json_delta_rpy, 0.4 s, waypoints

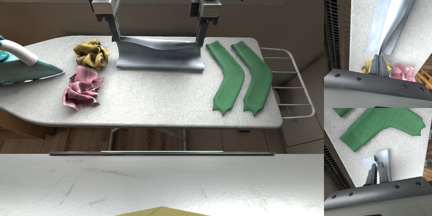R 503 -122 958, -24 0 -97, -97 0 24, 8. L 524 149 960, -14 0 -99, -99 0 14, 2. Base. Head 0 66. Camera 100 0 1325, 41 0 -91, 0 -100 0

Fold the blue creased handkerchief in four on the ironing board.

{"right": {"position": {"x": 23.4, "y": -2.0, "z": -27.1}, "rotation": {"roll": 0.1, "pitch": 3.1, "yaw": -0.1}, "grip": 0.06}, "left": {"position": {"x": 23.5, "y": -0.6, "z": -28.0}, "rotation": {"roll": -0.1, "pitch": 1.2, "yaw": 0.0}, "grip": 0.00}}
